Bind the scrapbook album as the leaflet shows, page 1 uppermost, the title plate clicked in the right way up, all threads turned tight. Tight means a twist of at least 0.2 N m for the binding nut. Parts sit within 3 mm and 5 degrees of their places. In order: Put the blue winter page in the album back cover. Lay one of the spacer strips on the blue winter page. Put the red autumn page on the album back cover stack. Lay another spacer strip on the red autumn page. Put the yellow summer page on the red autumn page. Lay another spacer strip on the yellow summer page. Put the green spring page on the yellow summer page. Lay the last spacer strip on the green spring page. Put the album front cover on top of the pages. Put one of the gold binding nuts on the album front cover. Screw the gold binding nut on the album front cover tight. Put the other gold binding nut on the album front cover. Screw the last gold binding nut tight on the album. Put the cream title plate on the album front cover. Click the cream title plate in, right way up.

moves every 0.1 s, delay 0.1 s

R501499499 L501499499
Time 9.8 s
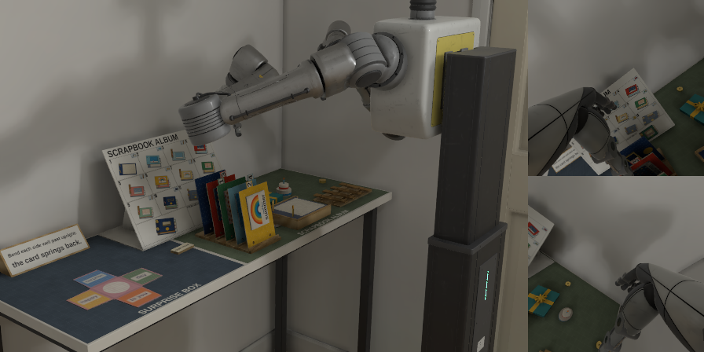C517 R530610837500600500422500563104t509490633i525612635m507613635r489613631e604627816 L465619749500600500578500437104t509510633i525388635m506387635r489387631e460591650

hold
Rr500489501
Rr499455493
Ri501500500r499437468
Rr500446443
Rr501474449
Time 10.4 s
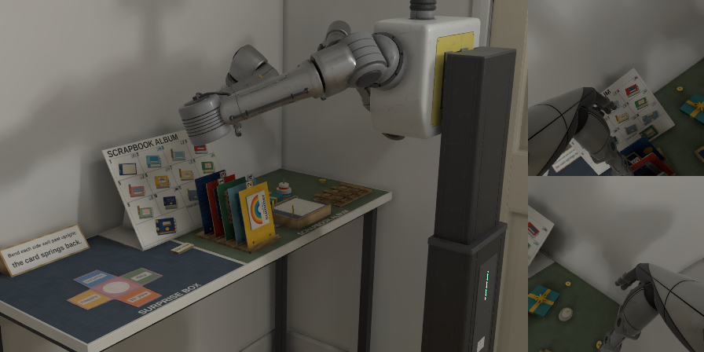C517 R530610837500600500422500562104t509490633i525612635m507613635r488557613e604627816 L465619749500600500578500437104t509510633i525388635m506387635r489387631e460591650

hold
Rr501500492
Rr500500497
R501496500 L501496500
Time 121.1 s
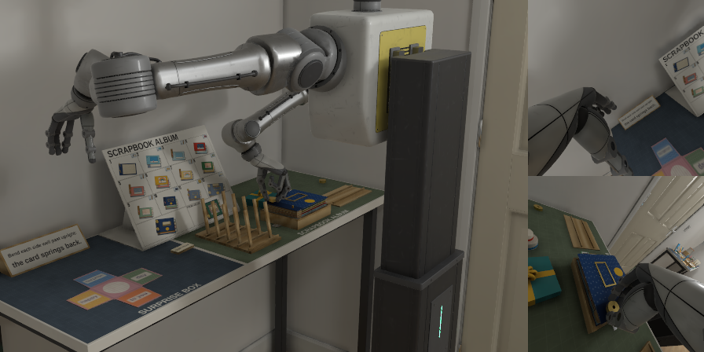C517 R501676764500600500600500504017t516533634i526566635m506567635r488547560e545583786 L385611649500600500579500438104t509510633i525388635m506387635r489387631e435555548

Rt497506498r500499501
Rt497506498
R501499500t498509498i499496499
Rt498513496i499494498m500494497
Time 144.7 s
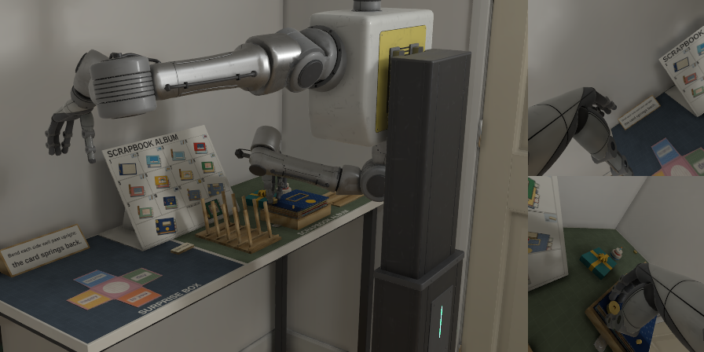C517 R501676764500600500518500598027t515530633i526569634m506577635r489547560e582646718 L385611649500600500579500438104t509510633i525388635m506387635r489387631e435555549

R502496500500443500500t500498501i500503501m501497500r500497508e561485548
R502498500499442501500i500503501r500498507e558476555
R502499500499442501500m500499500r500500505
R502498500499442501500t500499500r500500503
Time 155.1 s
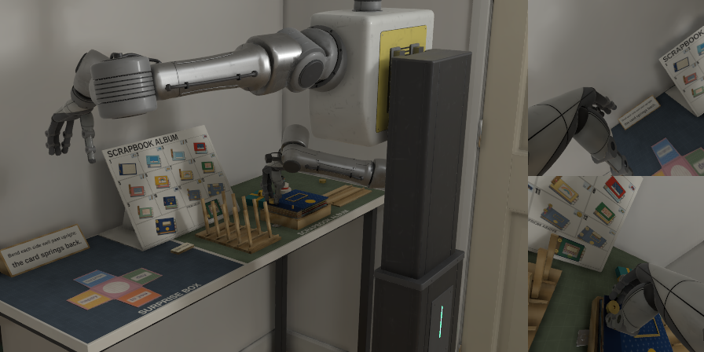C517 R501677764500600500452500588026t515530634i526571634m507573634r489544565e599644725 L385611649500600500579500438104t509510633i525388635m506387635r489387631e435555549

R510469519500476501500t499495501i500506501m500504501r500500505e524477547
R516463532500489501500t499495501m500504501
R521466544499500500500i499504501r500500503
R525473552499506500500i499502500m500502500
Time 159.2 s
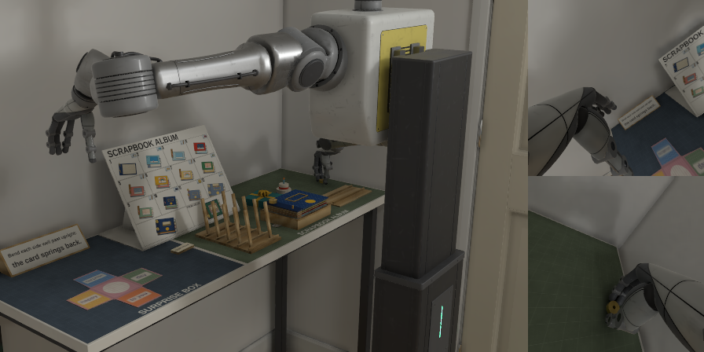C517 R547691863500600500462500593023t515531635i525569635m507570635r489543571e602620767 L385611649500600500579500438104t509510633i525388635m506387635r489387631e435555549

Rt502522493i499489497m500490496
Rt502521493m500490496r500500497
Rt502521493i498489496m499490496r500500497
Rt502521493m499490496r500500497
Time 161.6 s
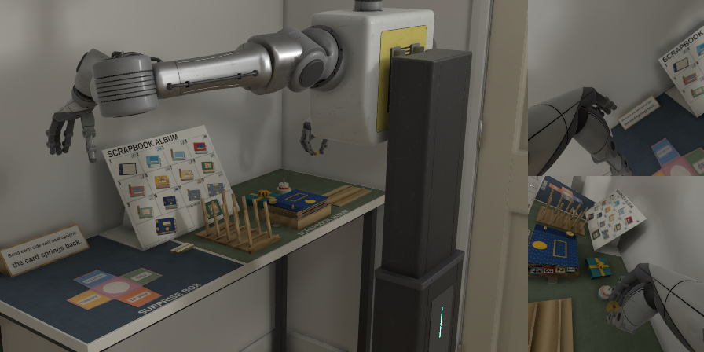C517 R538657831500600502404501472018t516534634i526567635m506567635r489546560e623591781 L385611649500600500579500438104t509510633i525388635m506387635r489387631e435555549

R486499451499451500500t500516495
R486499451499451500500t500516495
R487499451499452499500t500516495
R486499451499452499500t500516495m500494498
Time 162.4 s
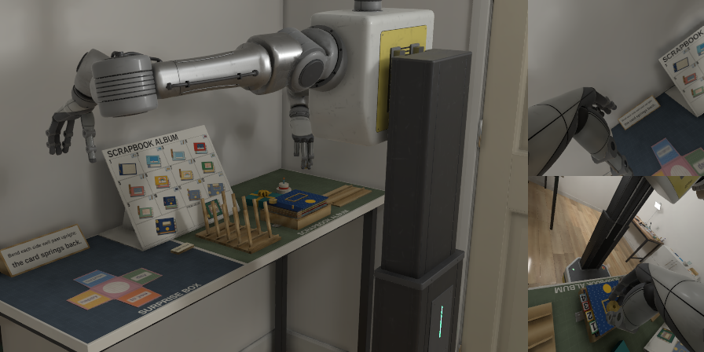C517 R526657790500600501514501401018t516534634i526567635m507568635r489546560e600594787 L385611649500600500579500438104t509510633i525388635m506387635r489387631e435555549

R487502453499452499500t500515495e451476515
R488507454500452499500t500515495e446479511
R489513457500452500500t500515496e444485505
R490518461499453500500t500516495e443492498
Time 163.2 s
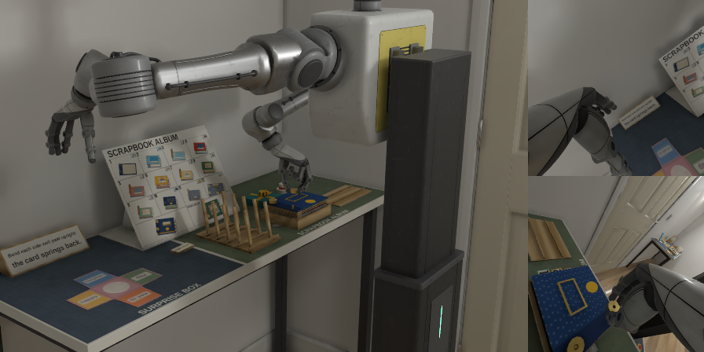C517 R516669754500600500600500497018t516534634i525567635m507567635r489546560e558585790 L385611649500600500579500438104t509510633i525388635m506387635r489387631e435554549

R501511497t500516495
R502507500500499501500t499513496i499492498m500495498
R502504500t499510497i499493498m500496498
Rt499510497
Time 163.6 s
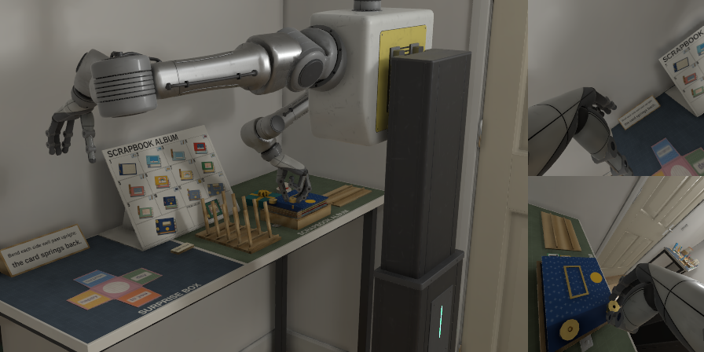C517 R516673752500600500600500504018t516534634i525567635m507568635r489546560e557587788 L385611649500600500579500438104t509510633i525388635m506387635r489387631e435554549

Rt499510497i499494498m500496499
Rt499512497i499493498
Rt499513497m499495499
Rt499513496m499495498
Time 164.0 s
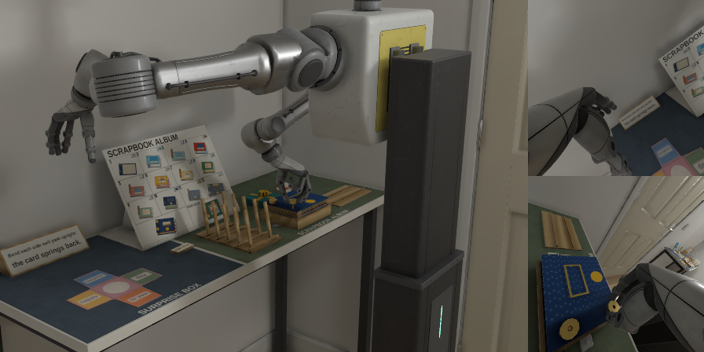C517 R516673752500600500600500504019t516533634i525567635m507568635r489546560e557587788 L385611649500600500579500438104t509510633i525388635m506387635r489387631e435554548

Rt499512497
R502499500t499510497i499494498m500496498
Rt499509497
Rt499509498m500497499
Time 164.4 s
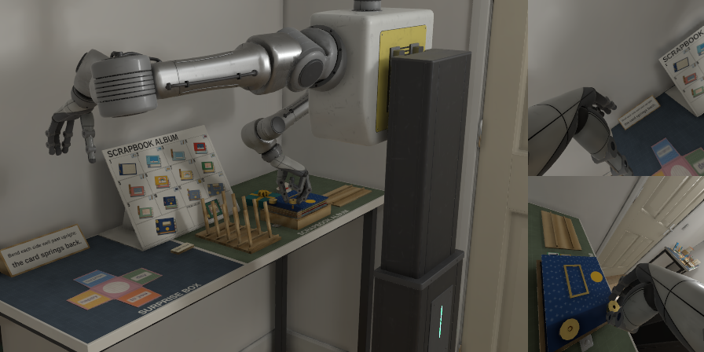C517 R516673752500600500600500504018t516533634i526568635m506568635r489546560e557587788 L385611649500600500579500438104t509510633i525388635m506387635r489387631e435554548

Rt499510497
Rt499513497i499493498m500496499
Rt499513496
R501501500t499514496m500495498
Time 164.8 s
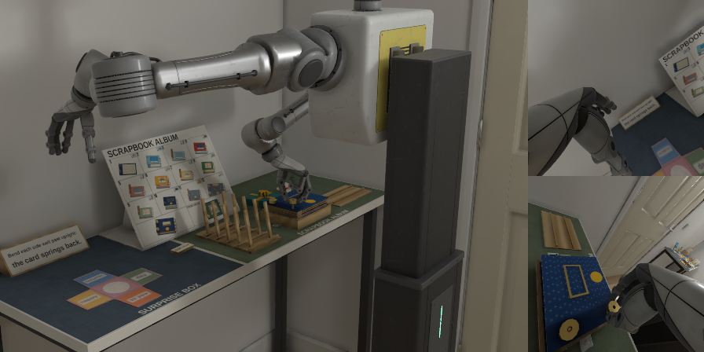C517 R516673752500600500600500504019t516533634i526567635m506568635r489546560e557587788 L385611649500600500579500438104t509510633i525388635m506387635r489387631e435554548

R501502500t499513497
R501503500t499512497
R501504500t499511497
R501505500t499510497m500496499
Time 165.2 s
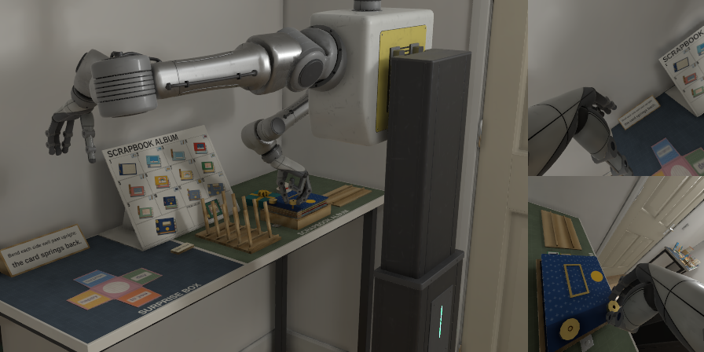C517 R516675752500600500600500504018t516533634i526567635m507568635r489546560e557588788 L385611649500600500579500438104t509510633i525388635m506387635r489387631e435554548

R501504500t498509497i499494498m500497499
Rt498508498i499495499
Rt498508498m500498499
Rt499510497i499494498m500496498
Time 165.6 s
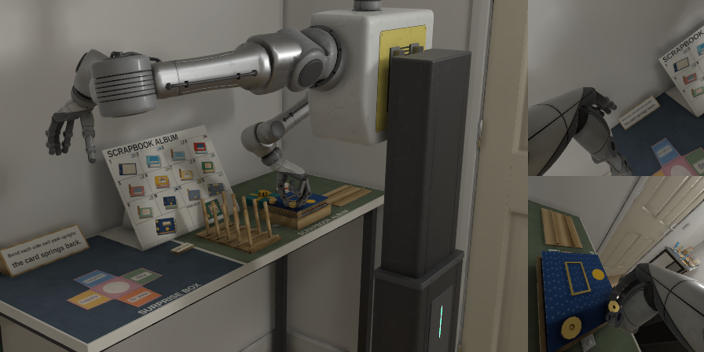C517 R516676752500600500600500504019t516533634i526567635m507568635r489546560e556589787 L385611649500600500579500438104t509510633i525388635m506387635r489387631e435554548

Rt499510497
R502500500t498510497m500497499
R502501500500501500500t499512497i499494498m500496499
R501502500500508500500t499517495i499491497m500494498
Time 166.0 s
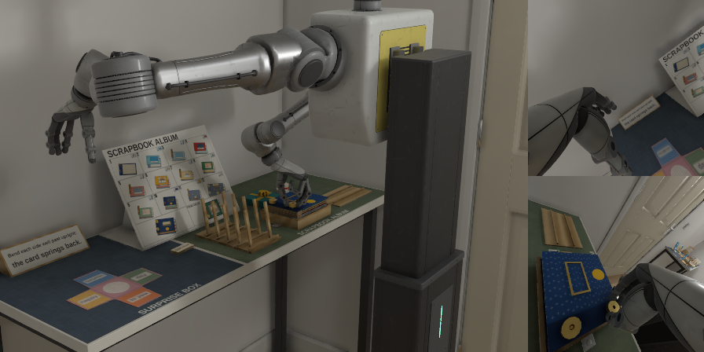C517 R516676752500600500600500504019t516533634i526567635m507567635r489546560e557589787 L385611649500600500579500438104t509510633i525388635m506387635r489387631e435554548

R501501501500519500500t500519494m500493497
R502500501500533500500t499518494i498490497m500492497
R502500501500547501500t499517495
R502500502500556501500t499517495i498491497m499493497
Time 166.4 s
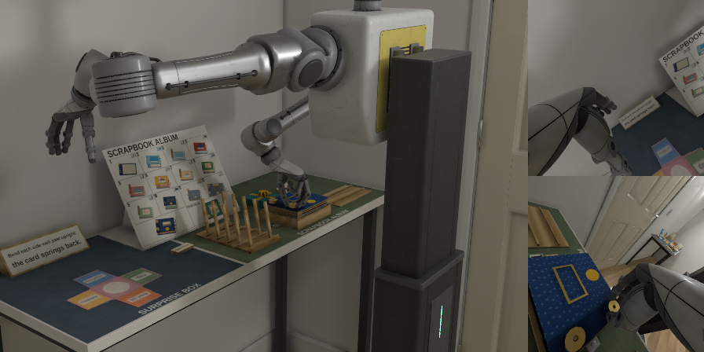C517 R516677752500600501595500468018t516534634i526567635m507568635r489546560e563590789 L385611649500600500579500438104t509510633i525388635m506387635r489387631e435555549

R502500501499559501500t499516495
R502500501499559501500t499515495e546499505
R502501501499559501500t499515496i498492498m500494498
R502501501500559501500t499516495
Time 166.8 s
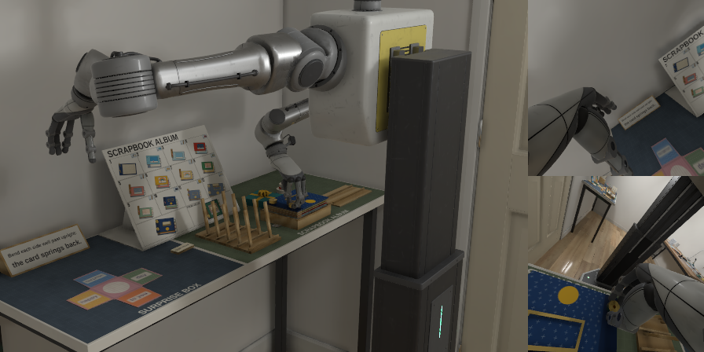C517 R516677752500600501547500412018t516533634i526567635m506567635r489546560e577590790 L385611649500600500579500438104t509510633i525388635m506387635r489387631e435554548

R502500501500559501500t499517495i498491497
R503501501500559501500t499516496
R503501501500559501500t499515496
R502501501500558502500t499514496
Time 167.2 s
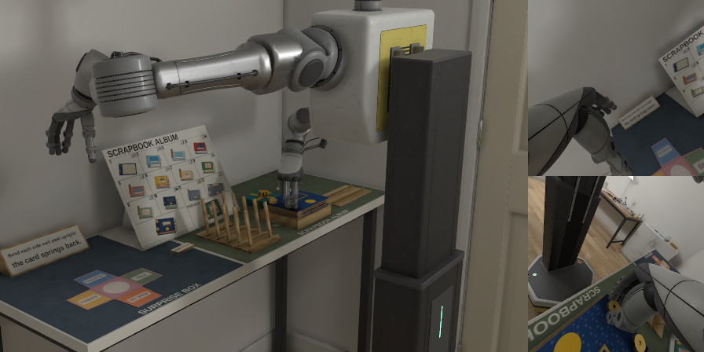C517 R516677753502600501453501412018t516534634i526568635m507568635r489546560e606590787 L385611649500600500579500438104t509510633i525388635m506387635r489387631e435555549

R502501499500557502500t498512497i499492498m500494498e556539458
R501501498500556502500t498509497i499492498m500495498
R501501499501558502500t498509497i499494498m500496499e542574416
R501501499502560501500t498508498i499495499m500497500
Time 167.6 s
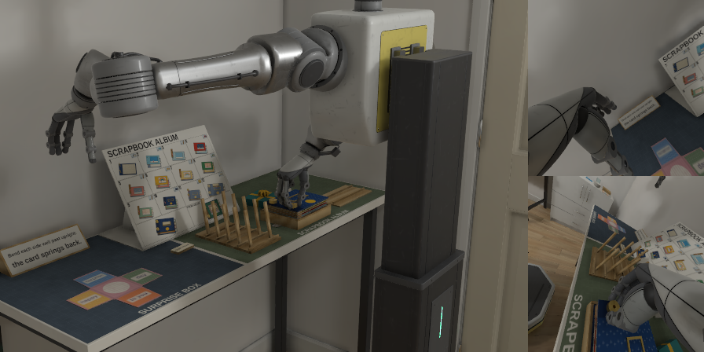C517 R516677752501600499403501475018t516533634i526567635m507568635r489546560e626612764 L385611649500600500579500438104t509510633i525388635m506387635r489387631e435555549

R502500500502560500500t498510498
R502501500502560500500t499514496i499493498m500495498
R501501500502560500500t499511497i499494498m500496498
R501501500502560500500t498508498i499495499m500497499
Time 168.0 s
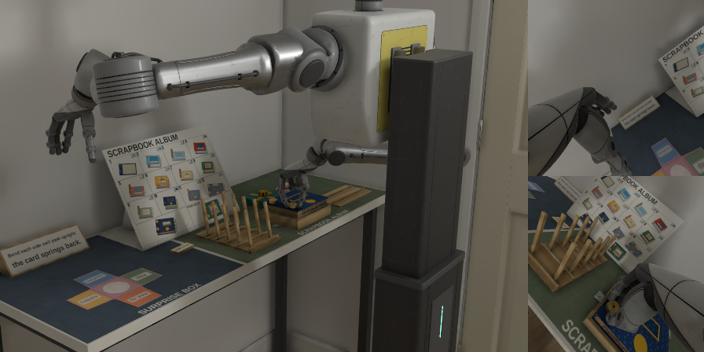C517 R516677752500600499413501550018t516533634i526567635m507568636r489546560e625634731 L385611649500600500579500438104t509510633i525388635m506387635r489387631e435555549

R502501500501560499500t499506498i499497499m500499499r500500501e445525440
R502501499500559499500t499506498i499498499r500500502e448514485
R501501501501559499500t499504499e443510491
R501500501501554499500t499502500i499498500m500499500
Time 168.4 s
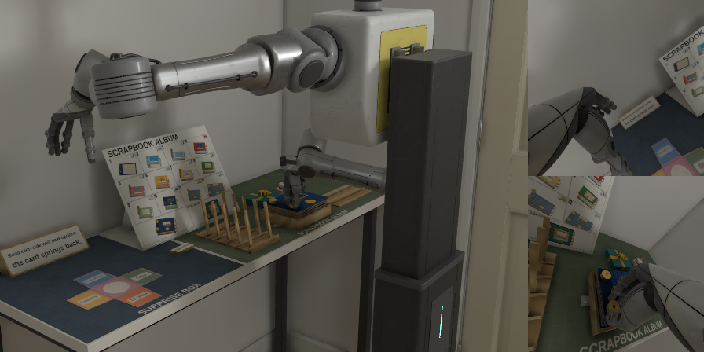C517 R516677752499600499493501600019t516532634i526567635m507568635r489546561e599646705 L385611648500600500579500438104t509510633i525388635m506387635r489387631e435555549

R500499499501543499500t500501500i500500501m500500501r500500499e445504475
R500499498501529498500i501502501m500501501
R501499499500514498500t500500499m500501500
Rt500499500i500501500m500501500r500500499
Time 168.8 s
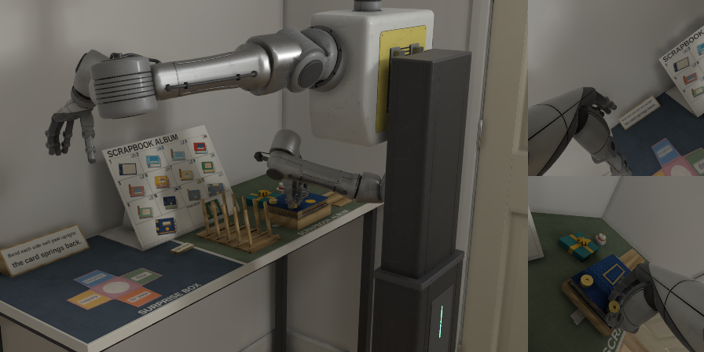C517 R516677752500600500547500588021t515532634i526568636m507569636r489546561e583647697 L385611649500600500579500438104t509510633i525388635m506387635r489387631e435555549

Ri500501500m500501500
Rt499496500i500505499m500505500
Ri500506500r500498505
Rr500497507
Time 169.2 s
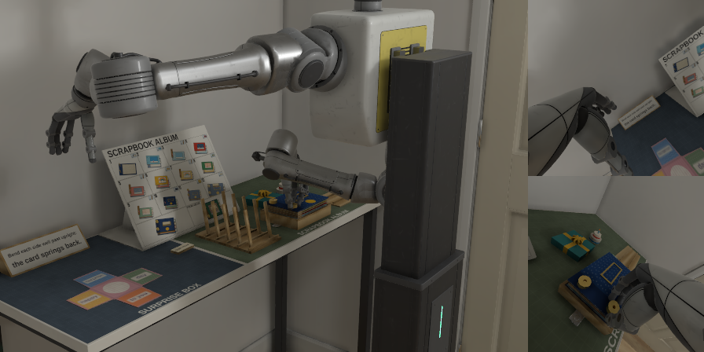C517 R516677752500600500548500588024t515530634i526570636m507571636r489546560e583647697 L385611649500600500579500438104t509510633i525388635m506387635r489387631e435555549

Ri499502500r500498509
R502498501500494501500m499500500
R502496501500483501500r500500504
R502494500500469500500e536499521
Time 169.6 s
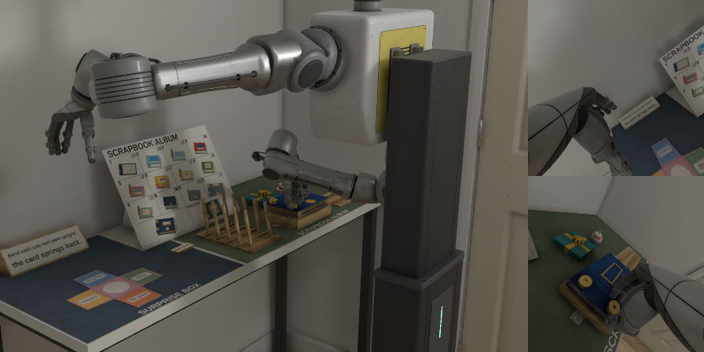C517 R516677752500600500544500590031t515527634i526574635m507575636r489543569e584647697 L385611649500600500579500438104t509510633i525388635m506387635r489387631e435555549

R502493500500454500500e553495535
R503494501500445500500r500500501e563488547
R503496501500442501500e565479557
R502498500499441501500e561469567
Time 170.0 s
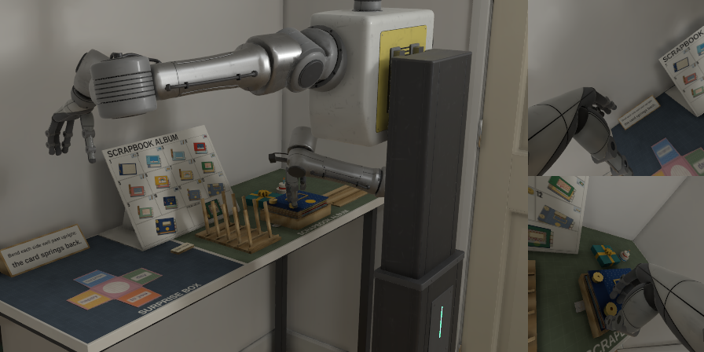C517 R516674752501600501474500597031t515527634i525574635m507574636r489543571e611643717 L385611649500600500579500438104t509510633i525388635m506387635r489387631e435555549

R501499500499441501500
R501499500499441501500e540447583
R501499500498441501500
R502499501498441501500
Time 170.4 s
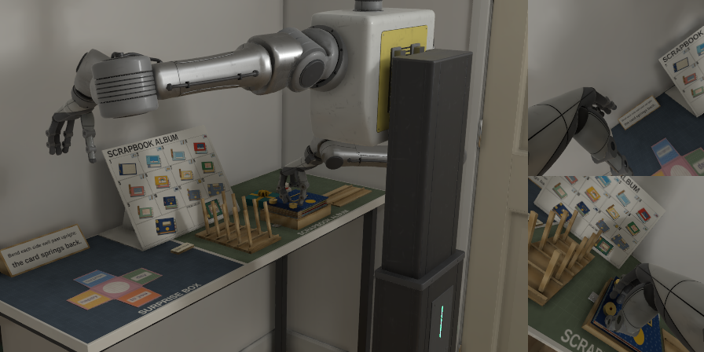C517 R516674752501600502409501542031t515527634i525574635m507574636r489543571e627622751 L385611649500600500579500438104t509510633i525388635m506387635r489387631e435555549

R501498501498441501500
R501498501498443500500
R502498503498448500500
R502497504498451500500
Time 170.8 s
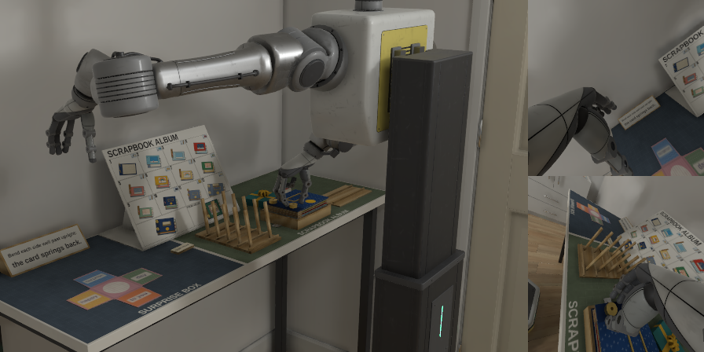C517 R516675751501600502405501467031t515527634i525574635m507574636r489543571e621598778 L385611649500600500579500438104t509510633i525388635m506387635r489387631e435555549

R501497504499452500500e438447538
R500497503499452499500e442469523
R499497499499449499500
R499497498499444499500
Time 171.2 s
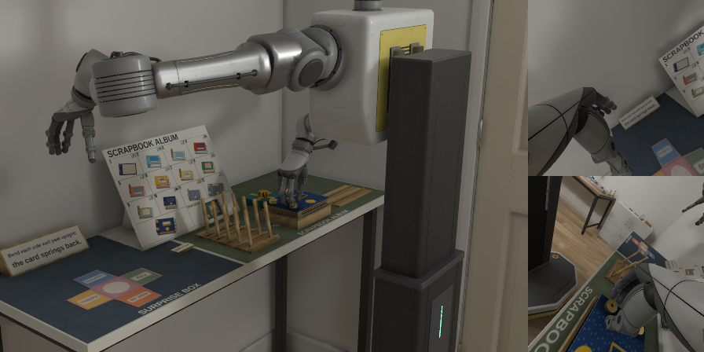C517 R517675753499600502458501409031t515527634i525574635m507574636r489543571e593576795 L385611649500600500579500438104t509510633i525388635m506387635r489387631e435555549

R499497499499441499500
R499498499499441498500
R499499499500441498500e441505494
R499499499501440498500m500499499
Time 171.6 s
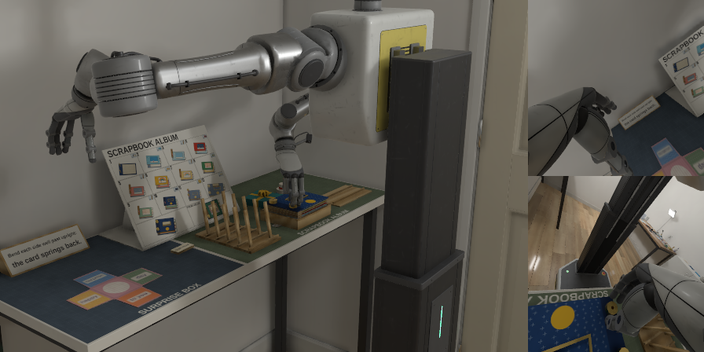C517 R517674753498600500531501405031t515527634i525574635m507574636r489543571e577578795 L385611649500600500579500438104t509510633i525388635m506387635r489387631e435555549

R499500499501440499500t501504500i500497500m500495499
R500503499501441499500t501505500i500496500m500495500
R500505499501448499500i500496500m500496500e462502489
R500506499501459499500t501504500i500495500m500497500
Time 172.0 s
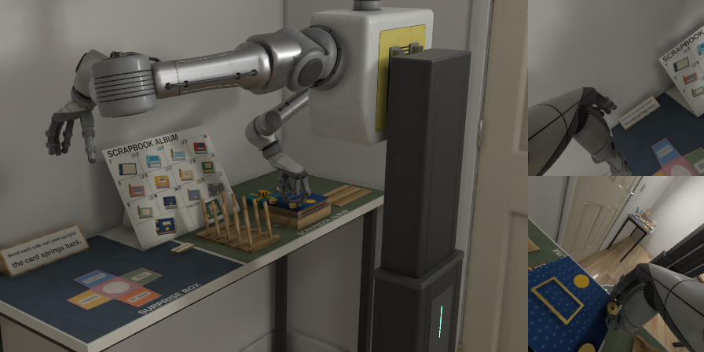C517 R516675752499600499596500472024t515531634i525571635m506570635r489543571e554579790 L385611649500600500579500438104t509510633i525388635m506387635r489387631e435554548

R500504500501476500500i500499499
Rt501511497i499496499m500495498r500500497
R501500500501506500500t502519493i499493497m500492496
R501500500501519500500t502521493i499492498m500490496r500500497
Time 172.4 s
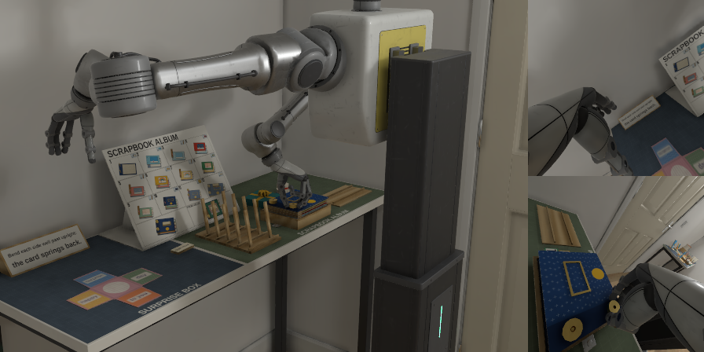C517 R516677752500600500600500500019t516533634i525568635m507568635r489543570e550580789 L385611649500600500579500438104t509510633i525388635m506387635r489387631e435554548

R501500500500534500500t502520493i499491498m500489496r500500497
R502500501500548500500t501519494i499492498r500500497
R502500501500555501500t501519494r500500497
R502500501500558501500t501520493r500501497e541499509
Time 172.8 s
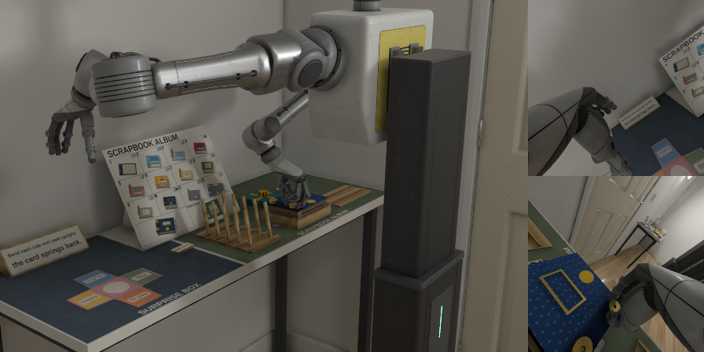C517 R516677752500600501589500455017t516534633i525567635m507568635r489543567e557581791 L385611649500600500579500438104t509510633i525388635m506387635r489387631e435554548

R502500501499559501500t501520493r500501497
R501500501499559501500t501520493r500501497
R502500501500559501500t501520493r500501497e552495504
R502500501500558501500t501519493m499488495
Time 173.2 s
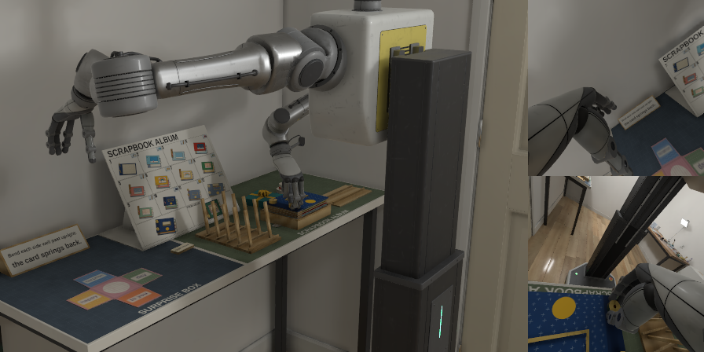C517 R516677752501600501524500403017t516535633i526566635m507568635r489544563e577580794 L385611649500600500579500438104t509510633i525388635m506387635r489387631e435554548

R502500501500556502500t501519493r500501498
R502500501500552502500t501519493r500502499e553509490
R502500500500549502500t501519494e557525480
R501500499500548502500t501518494
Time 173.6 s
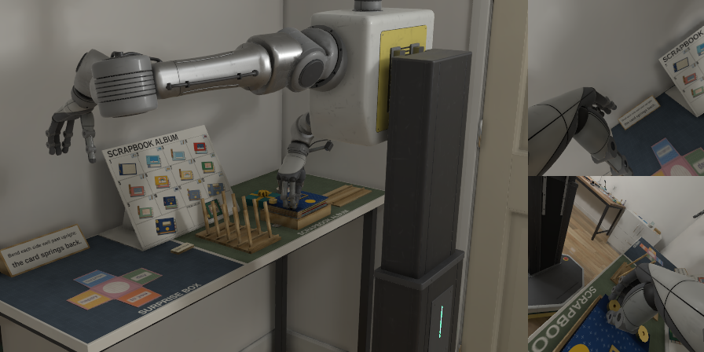C517 R517677752502600500445501416017t516535633i526567635m507569635r489546560e599580793 L385611649500600500579500438104t509510633i525388635m506387635r489387631e435555549

R501500499501549502500t501519494
R500500498501552501500t501519494
R500500499502556501500t501520494e543580418
R501500500502559501500t501520493m499489496
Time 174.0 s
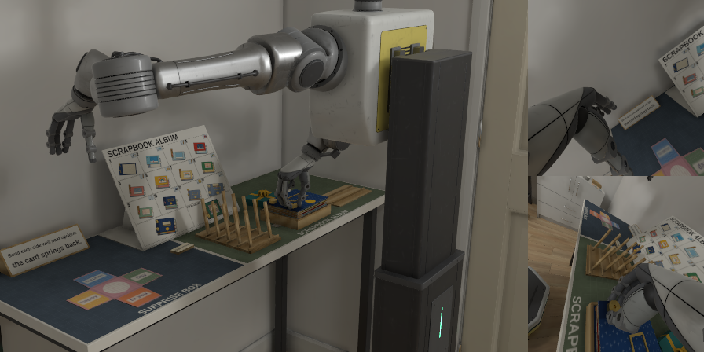C517 R516677752501600499403501474017t516534634i525566634m507568635r489547560e622600776 L385611649500600500579500438104t509510633i525388635m506387635r489387631e435555549

R502500501502560501500t502520493i499494498m499490496
R501500501502560500500t501519494
R501500501502560499500t501518494e464555408
R501500501502560499500t501517494
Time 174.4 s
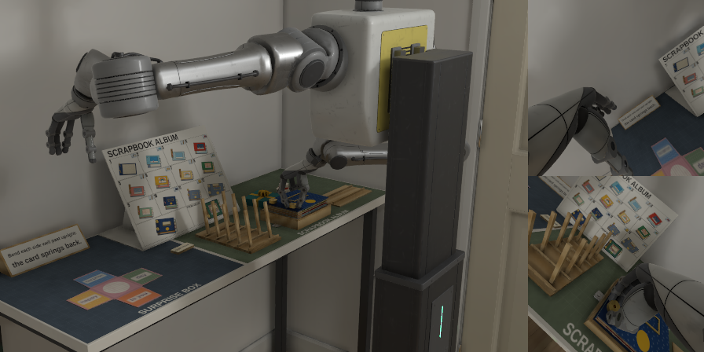C517 R516677752500600498425501566017t516534634i526566635m507568635r489547560e621637726 L385611648500600500579500438104t509510633i525388635m506387635r489387631e435555549

R502500501502559499500t501517494e441531432
R502500500502559499500t501518494m500490496e435521448
R502500501501558499500t501516495i499494498m500491497
R502500500501549499500t500507498i499498499m500497499e437506465
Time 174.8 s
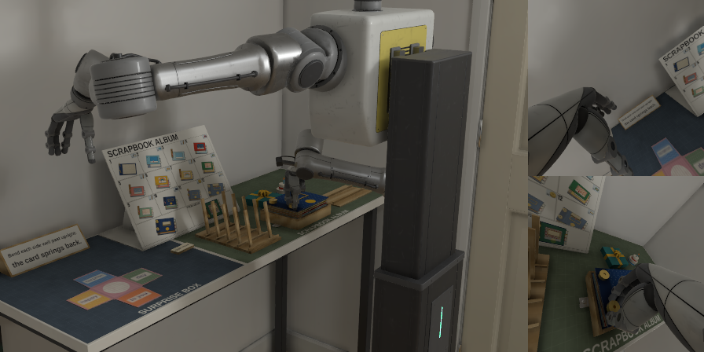C517 R516677752499600499502501600017t516533634i526566634m507567635r489547560e595647701 L385611649500600500579500438104t509510633i525388635m506387635r489387631e435555549

R501500499501537498500t500501500i500501500m499501500e453501484
R501500500500522499500t500500499i500501500
Rt500499500i500501500m500501500
R502499499500501499500i500502500m500501500
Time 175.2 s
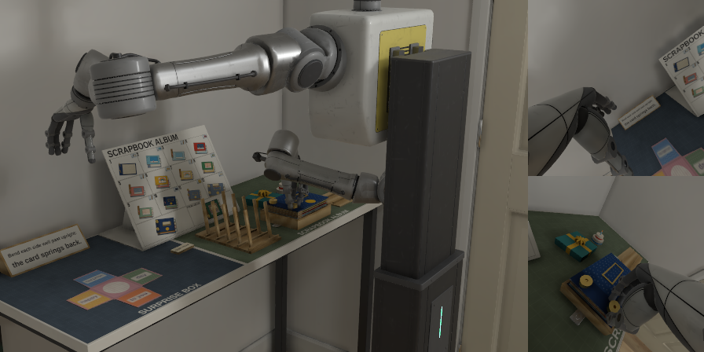C517 R516677752499600500547500588020t516532634i526567634m506569635r489547560e583647696 L385611649500600500579500438104t509510633i525388635m506387635r489387631e435555549

Rt500499500i500503500m500503500
R501500500t500497500i500504500m500504500
Re501501505
R501497501500490501500r500499503
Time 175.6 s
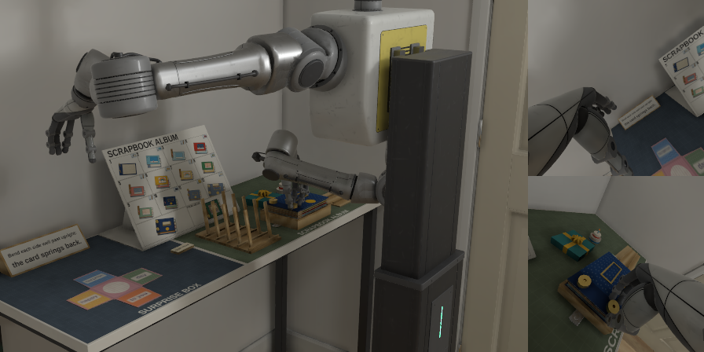C517 R516677752500600500548500588024t515530634i526570634m506571635r489547560e583647696 L385611649500600500579500438104t509510633i525388635m506387635r489387631e435555549

R501494501500477501500
R502493501500462500500i500501500m500501500r500498505e543498526
R502493500500450500500i500502501r500499505e558492540
R503495500500443500500r500499505e565484552
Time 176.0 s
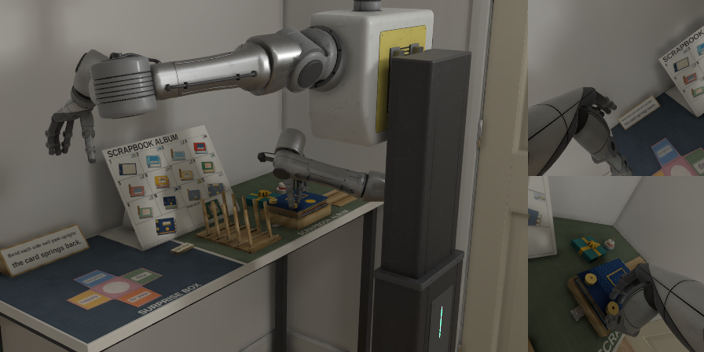C517 R516676752500600500517500598028t515528634i526572634m507573635r489546563e593647703 L385611649500600500579500438104t509510633i525388635m506387635r489387631e435555549

R502497500499441501500t500499501r500499505e564475561
R502499500499441501500
R501499500499441501500r500499503e548454578
R501499500499441501500m500501501
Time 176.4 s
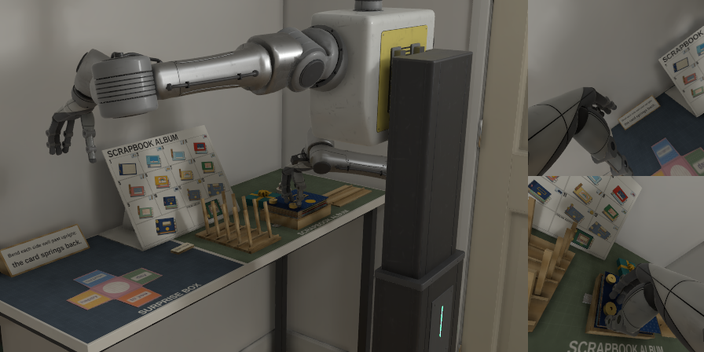C517 R516675752501600501437500578030t515527634i526574635m507574635r489544570e619637728 L385611649500600500579500438104t509510633i525388635m506387635r489387631e435555549

R502498500498441501500
R501498500498441501500
R501498501498441501500
R501498502498445500500
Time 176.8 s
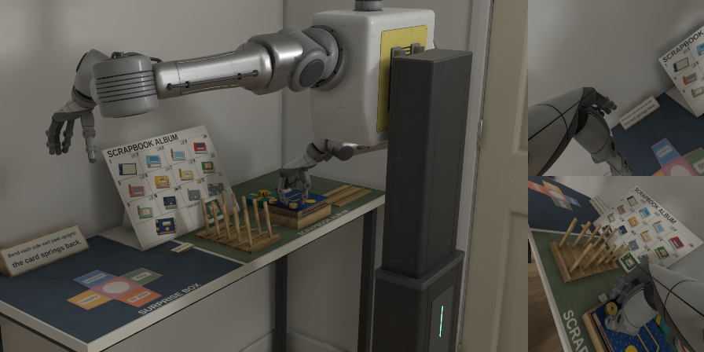C517 R516675751501600502400501491031t515527635i526574635m507575636r489544571e624603773 L385611649500600500579500438104t509510633i525388635m506387635r489387631e435555549

R501498504498449500500
R501498504498451500500
R501497504499452500500e439454532
R500496502499451499500
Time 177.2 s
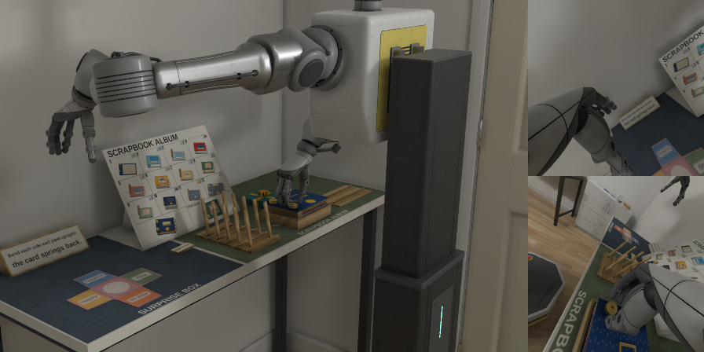C517 R517675753500600502434501425031t515527635i526574635m507575636r489544571e601577794 L385611649500600500579500438104t509510633i525388635m506387635r489387631e435555549

R500497498499447499500
R499497498499443499500
R499498499499441498500
R499498499500441498500e442506496
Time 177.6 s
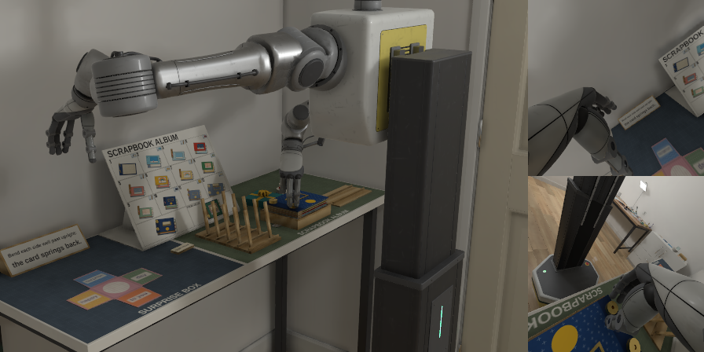C517 R517675753499600501497501400031t515527635i526574635m507575636r489544571e585576796 L385611649500600500579500438104t509510633i525388635m506387635r489387631e435554549

R499498499500441499500
R499499499500441499500t501504500i500498500m500497500
R499502499501441499500t501507500i500495500m500494500e449503488
R499504499502443499500
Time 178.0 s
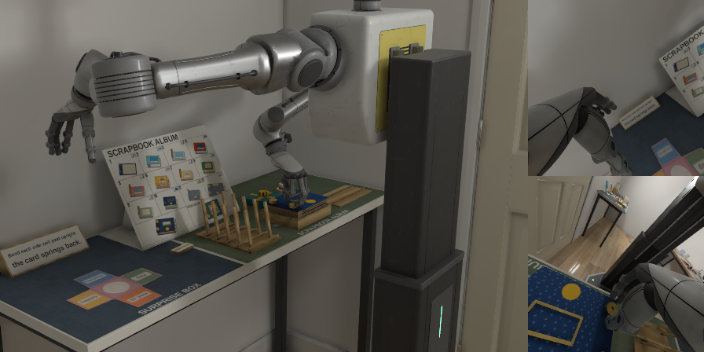C517 R516675753499600499574500433030t515528635i526573635m507574636r489544571e564578793 L385611649500600500579500438104t509510633i525388635m506387635r489387631e435554549

R500505499501452499500t500501499i500498500m500498499
R500505499501465499500t501507498i499497499m500497498r500500499
R501504500501482500500t501514496i499495499m500494498r500500497
R501501500501497500500t502521493i499491497m500491496
